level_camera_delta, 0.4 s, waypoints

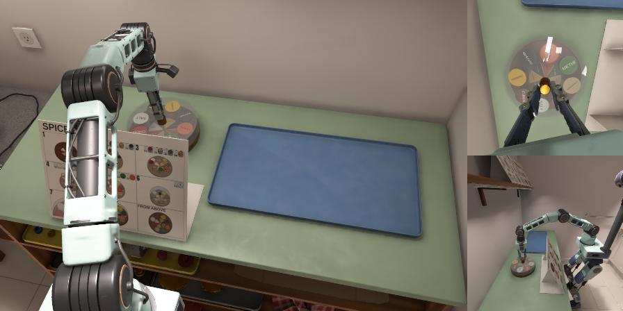R -290 923 912, 1 100 1, 8 0 -100, 25. Base. Camera 1043, -4 79 61, 100 6 0

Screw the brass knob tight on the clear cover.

R499499499501608501475 B500500500
